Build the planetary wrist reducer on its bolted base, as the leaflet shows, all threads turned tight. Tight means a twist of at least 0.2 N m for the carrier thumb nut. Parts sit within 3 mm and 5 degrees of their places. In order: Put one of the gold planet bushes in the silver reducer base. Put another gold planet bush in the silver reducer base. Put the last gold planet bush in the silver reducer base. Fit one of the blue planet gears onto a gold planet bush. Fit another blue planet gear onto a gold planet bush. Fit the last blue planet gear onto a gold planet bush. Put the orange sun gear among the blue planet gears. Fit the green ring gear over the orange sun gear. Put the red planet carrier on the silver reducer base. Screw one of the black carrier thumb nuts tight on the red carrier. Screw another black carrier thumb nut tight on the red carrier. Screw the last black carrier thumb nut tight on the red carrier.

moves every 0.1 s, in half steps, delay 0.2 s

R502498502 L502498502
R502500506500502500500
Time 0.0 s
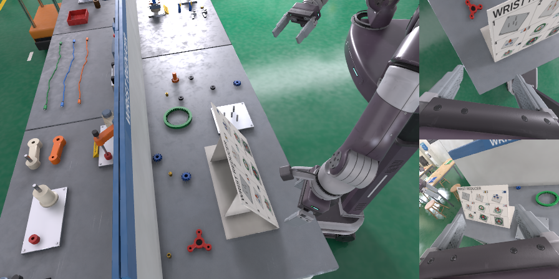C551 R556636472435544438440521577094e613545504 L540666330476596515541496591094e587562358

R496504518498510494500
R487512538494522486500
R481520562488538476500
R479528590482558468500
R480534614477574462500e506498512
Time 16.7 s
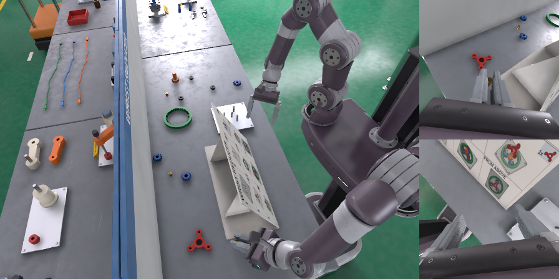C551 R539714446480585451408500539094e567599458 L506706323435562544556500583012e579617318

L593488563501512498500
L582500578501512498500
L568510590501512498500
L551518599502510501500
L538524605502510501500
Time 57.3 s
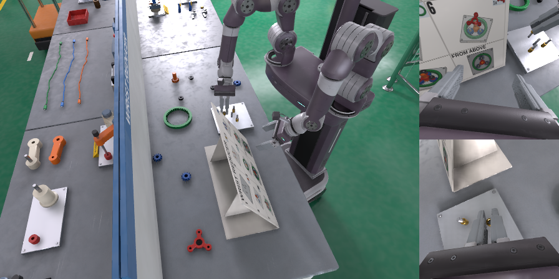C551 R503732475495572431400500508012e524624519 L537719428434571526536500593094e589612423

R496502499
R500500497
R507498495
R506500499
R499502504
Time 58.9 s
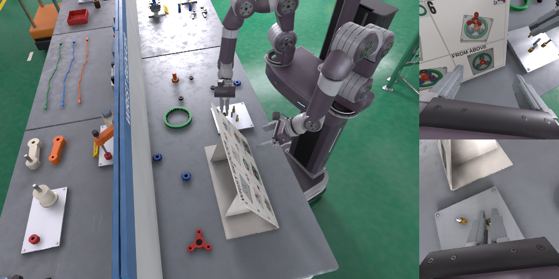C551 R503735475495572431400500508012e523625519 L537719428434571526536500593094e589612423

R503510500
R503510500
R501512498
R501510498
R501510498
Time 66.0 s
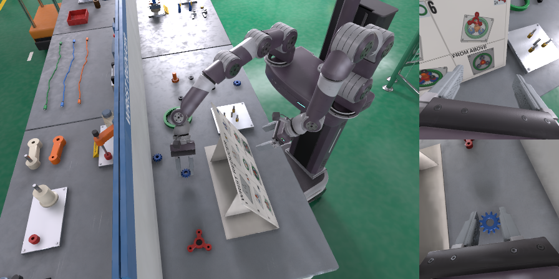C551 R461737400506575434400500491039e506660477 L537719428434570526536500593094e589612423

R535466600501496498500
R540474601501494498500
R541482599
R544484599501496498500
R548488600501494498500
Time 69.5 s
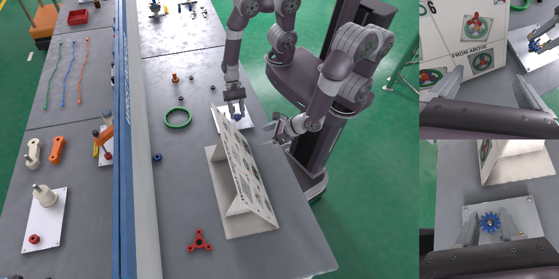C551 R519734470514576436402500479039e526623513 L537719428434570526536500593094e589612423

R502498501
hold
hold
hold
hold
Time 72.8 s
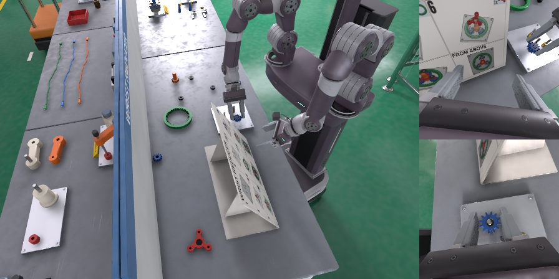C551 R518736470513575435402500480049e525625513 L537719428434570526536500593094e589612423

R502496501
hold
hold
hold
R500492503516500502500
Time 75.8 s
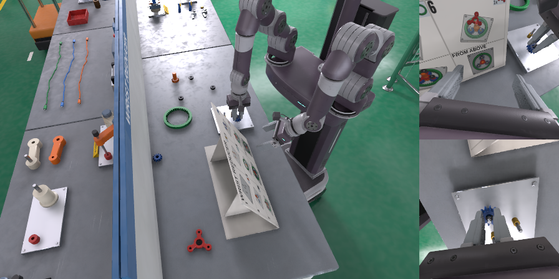C551 R518735473500600500402500479020e529610484 L537719428434570526536500593094e589612423

R502522501502500501500
hold
R502522501
R502522501500502500500
R500522503
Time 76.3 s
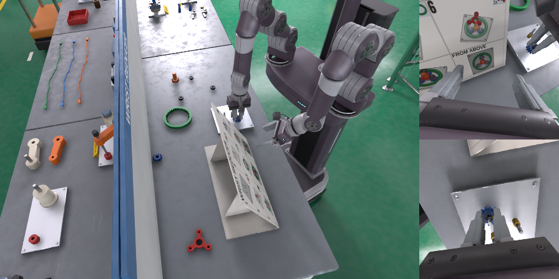C551 R518736473499600501402499479020e529611483 L537719428434570526536500593094e589612423

R500520503
R500520503
R502520501
R502520501
hold
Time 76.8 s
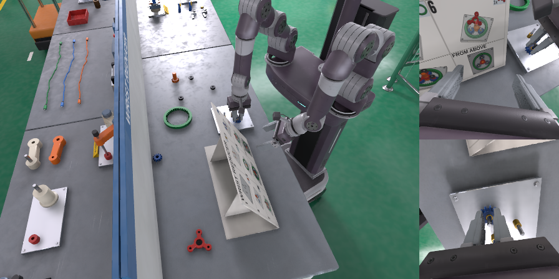C551 R518738473498600501402499480020e528612482 L537719428434570526536500593094e589612423

hold
hold
R500494500
R500488503
R500490503498500499500
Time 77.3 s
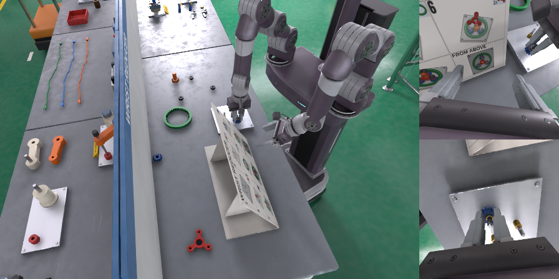C551 R518738473499600502402499480020e528612482 L537719428434570526536500593094e589612423

hold
hold
hold
R502482501
R502460501
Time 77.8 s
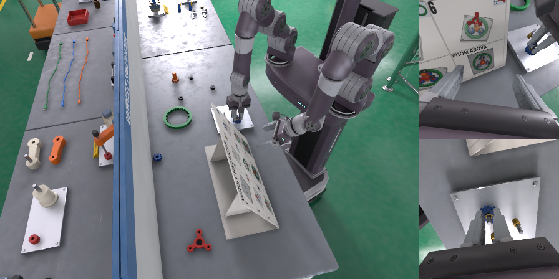C551 R518737473499600501402500480020e529611483 L537719428434570526536500593094e589612423

R502434501498502499500
R503418505496506499500
R503412515491516498500e553442575
R505416532487524497534e555446585
R505432555484528498500e553454588
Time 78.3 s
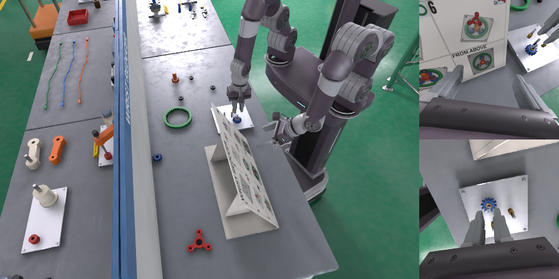C551 R518722474499600499401499483020e536601492 L537719428434570526536500593094e589612423

R507448575483530499500e550466588
R509468589483532499500
R508484596484532500500
R508500599486532502500
R508512599485530503500
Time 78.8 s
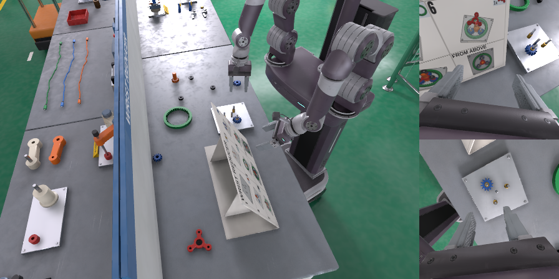C551 R519707491498598482401500510054e550590515 L537719428434570526536500593094e589612423

R508522599486530504500
R507528597486532504500
R506536592488532506500
R506544589487532507500
R507552585487532507500e459540567
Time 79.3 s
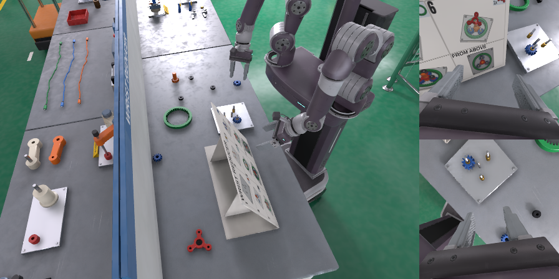C551 R521711516488594468407501538054e557593527 L537719428434570526536500593094e589612423

R506558579488532508500
R504568572488530508500e459558603
R504570559490528510500
R503562541492524507500
R503546522496518505500
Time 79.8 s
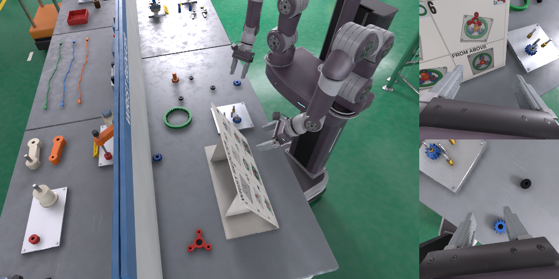C551 R522727536470587461422501562054e548606547 L537719428434570526536500593094e589612423

R503526510499510502500
hold
hold
hold
R500510503502506501500 Le492496494
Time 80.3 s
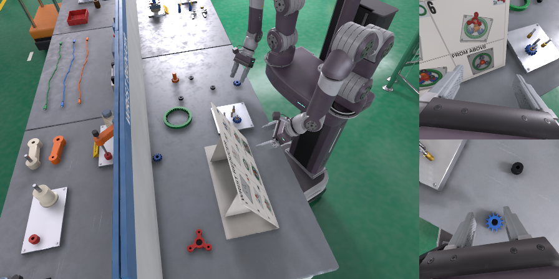C551 R522735540463585462429501570054e547617558 L537719428434570526536500593094e589612423

R498522506502512501500
R497528507502516501500
R497528507500516500500
R498522506
R499516502
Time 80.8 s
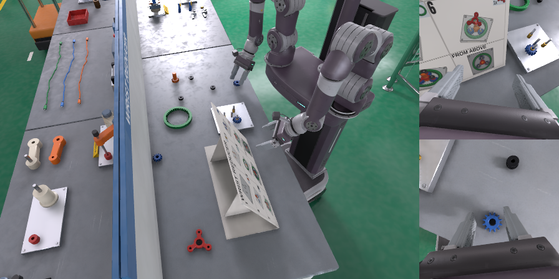C551 R521740542459585466435500576054e547621558 L537719428434571526536500593094e588611422

R500510500
hold
hold
R501500498502500501460
R501500498502500501460
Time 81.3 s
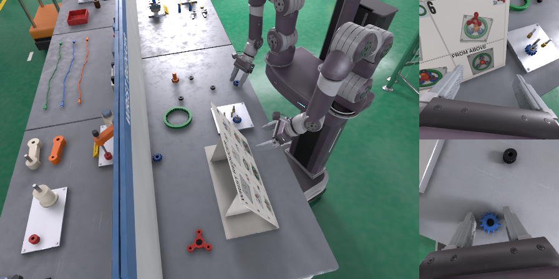C551 R521743542459585467437500578054e546625559 L537719428434570526536500593094e588611422

R500498500500500500460
hold
R500500500
hold
hold
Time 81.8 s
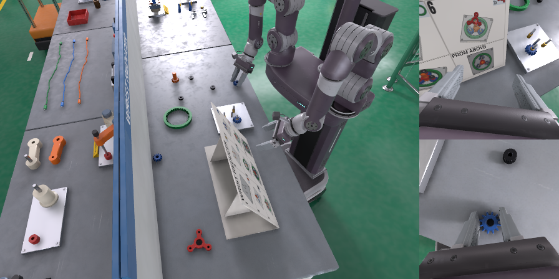C551 R520743542459585467437500578039e547625559 L537719428434570526536500593094e588611422

R500486500
R496472499
R481460495500498500500
R464454487500496500500
R455452464500496500500
R453452440499494502500e475456444 Le502500501
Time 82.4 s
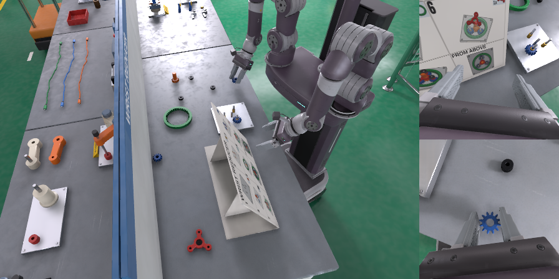C551 R518737542459585467436500577039e546620556 L537719428434570526536500593094e588611422

R462458419499492502500
R470466407499494502500
R476474399498494503500
R483480397496492502500
R486486396497492500500
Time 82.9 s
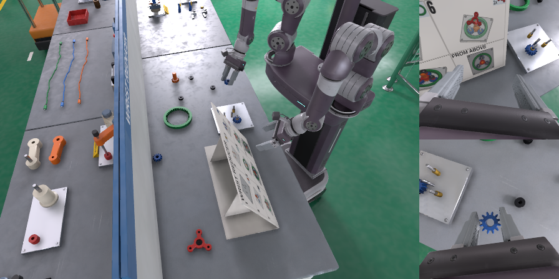C551 R507727523461586466433499574039e542610539 L537719428434571526536500593094e588611422

R487490395497492500500
R490494394497492500500
R491500396497494500500
R493506397497494500500
R495510407497492500500
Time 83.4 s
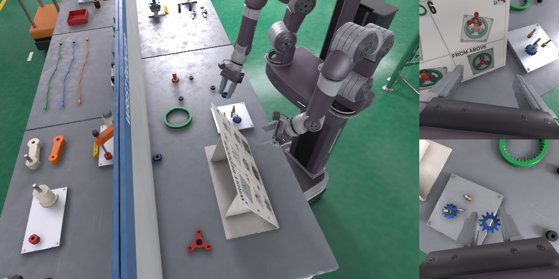C551 R503724496464585463428499569039e546609523 L537719428434571526536500593094e588611422

R496514428
R497516449499496502500
R497510475
hold
R502500501
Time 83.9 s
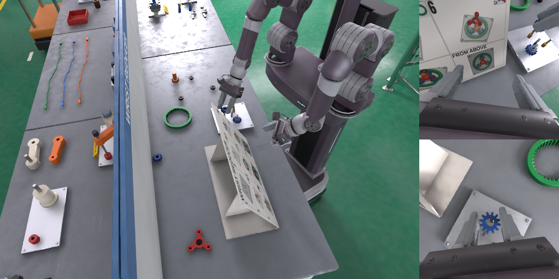C551 R502728476465585461425499566039e545614513 L537719428434571526536500593094e588611422

R502500501
hold
R499500504
R498500506500502500500
R498504506e488500496
R500508503e482500491 Le498500499
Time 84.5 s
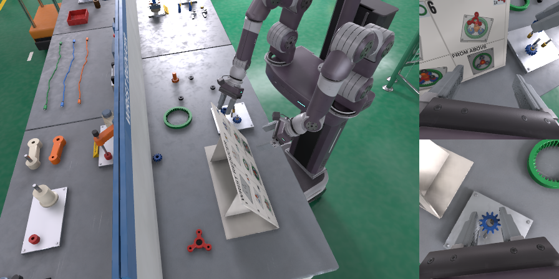C551 R501728476465585460425499566039e545615512 L537719428434570526536500593094e588611422

R500510500
R500508500
R502508501
R503510502
R502510501
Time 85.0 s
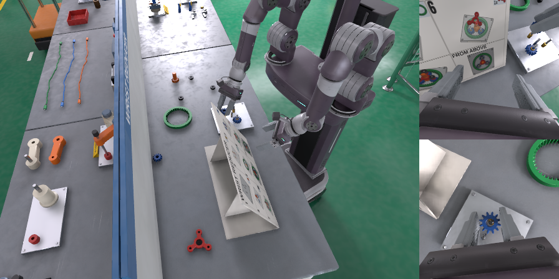C551 R501730476464585461425499566039e542615511 L537719428434570526536500593094e588611422

R500508500
R500508500
R502510501
R502510501
R502508501
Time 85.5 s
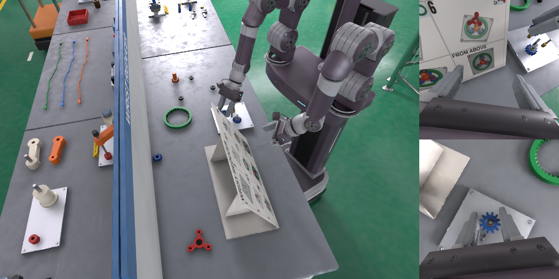C551 R501733476464585461425499567039e540618510 L537719428434570526536500593094e588611422

R502508501
R502510501
R502510501
R502498501
hold
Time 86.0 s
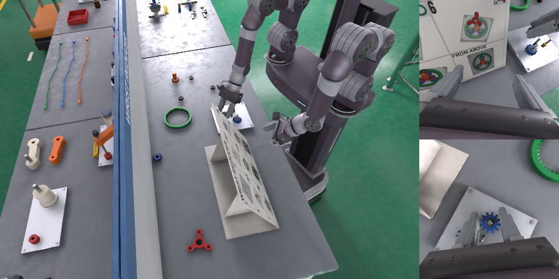C551 R501735477464585461425499566039e539620509 L537719428434570526536500593094e588611422

hold
hold
hold
hold
R500500500
R497500498
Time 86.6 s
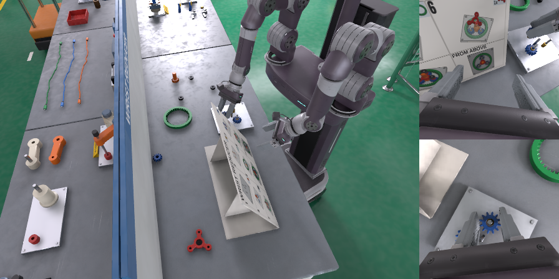C551 R501735477464585461425499566039e539620509 L537719428434570526536500593094e588611422

R500502497
R504500501
R507500503
R502500504
R498502503
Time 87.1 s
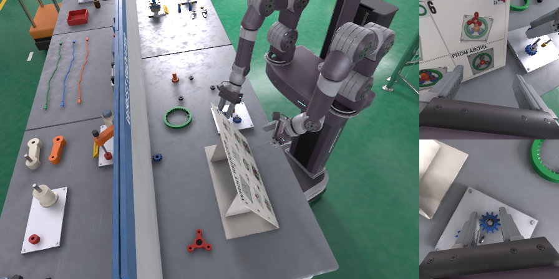C551 R501736476464585461425499567039e539620509 L537719428434571526536500593094e588611422

R503502500
R504502498
R505502504
R502504507
R502506504
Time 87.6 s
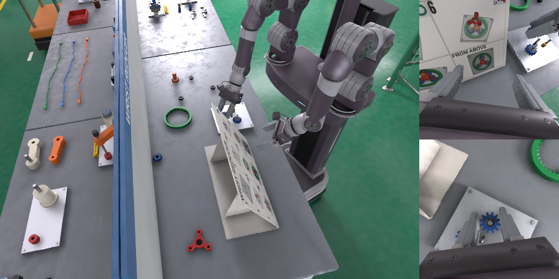C551 R501736476464585461425499567039e539620509 L537719428434570526536500593094e588611422

R502508501501500498500
R503510500
hold
R503508502
R503510502
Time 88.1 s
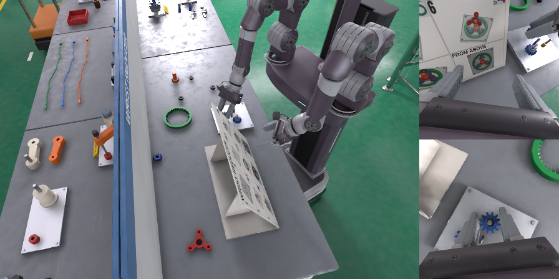C551 R501736477464585460425499566039e539621509 L537719428434570526536500593094e588611422

R503512502
R502512501
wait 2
R500500500
R502502501501500498510
R503502500501500498507e493500497
Re494500498
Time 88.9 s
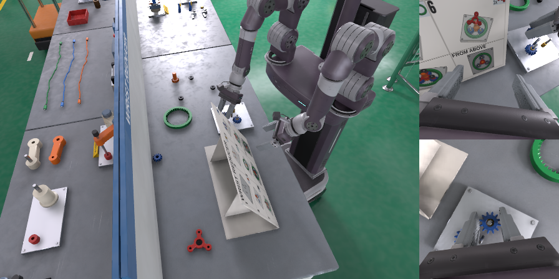C551 R501736477464585461425499566039e539621509 L537719428434570526536500593094e588611422

R502496501
hold
hold
R502498501
hold
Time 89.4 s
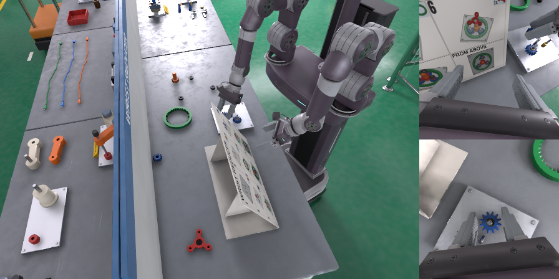C551 R501737477465585461425500566046e538621509 L537719428434570526536500593094e588611422

hold
R503490500504488495500
R503482500510476490500
R503480500516470490500
R503482502516470490473
R505490504516472490500
R505498504517472491500
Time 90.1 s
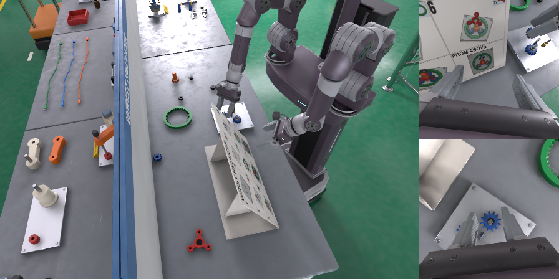C551 R502734476475589462416500555046e535616508 L537719428434570526536500593094e588611422

R504502501518470494500
R503502502517470495500
R503502502517470495500
R503500502518472497500
R503500502518472497500
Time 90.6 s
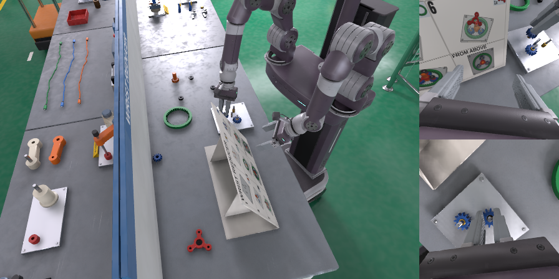C551 R502733477491596473405500531019e525611502 L537719428434570526536500593094e588611422

R502500504517470498500
R500500503516472500500
R499500502514474501500
R500500500517474501500
R500500503519474502500
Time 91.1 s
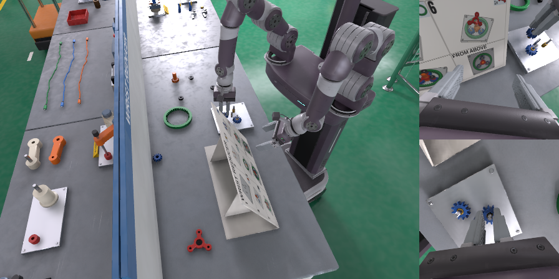C551 R503734478500599487400500504019e519609495 L537719428434571526536500593094e588611422

R499502504513480503500
R499506504506490502500
R500508503
R500508500
R500508500
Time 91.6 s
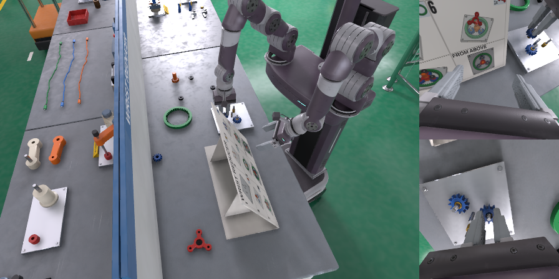C551 R503735479500600500401500485019e520610491 L537719428434570526536500593094e588611422

R500512500
hold
R500512500
hold
hold
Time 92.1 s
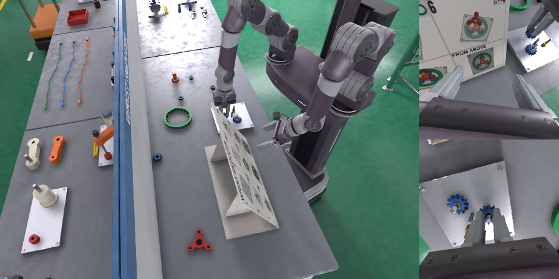C551 R503735479500600500401500485019e520611491 L537719428434570526536500593094e588611422

R500512500
R500516500
R500522500
R500524500
R500520500500500497500
R500520500
R500520500
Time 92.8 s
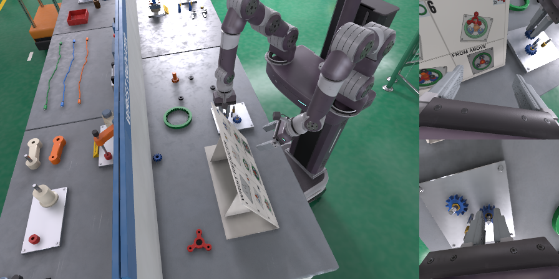C551 R503737479500600500401500485019e519612490 L537719428434570526536500593094e588611422

R500522500
R500520500
R500520500
hold
R500518500
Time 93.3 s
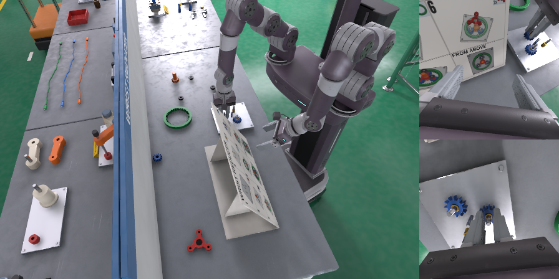C551 R503738479500600500401500485019e518613490 L537719428434570526536500593094e588611422

hold
hold
R500494500
R502490501
R502490501
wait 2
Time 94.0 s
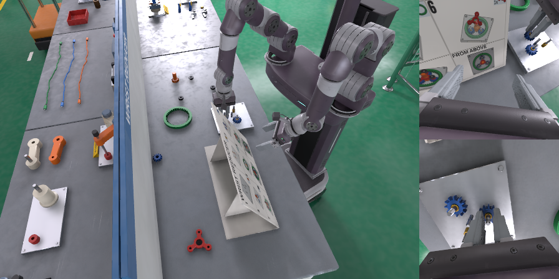C551 R503738479501600500401501485019e518613490 L537719428434571526536500593094e588611422

hold
R500478500497502500500
R498458499490504500500
R495450496483510499500
R491454495477518497533
